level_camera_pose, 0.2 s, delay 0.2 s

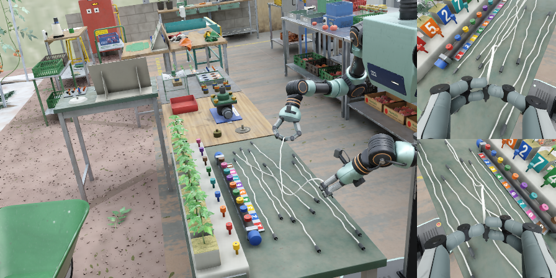R 224 708 1537, -37 74 -56, -92 -19 35, 2, tips 0 -12 128, 12 6 130, -12 9 130. L 291 708 1121, -53 74 41, 76 20 62, 2, tips 0 11 129, 12 -7 131, -12 -11 131. Base. Camera 843, -5 40 92, 99 12 0
R556677634463574444408481535002t500500500i500500500m500500500 L573677530447574541576520562002t500500500i500500500m500500500 B500500500

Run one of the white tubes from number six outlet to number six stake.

R556677634463574444408480534000t500522483i500481487m500482488 L573677529447574542576520562000t500484489i500514491m500515491 B504483500
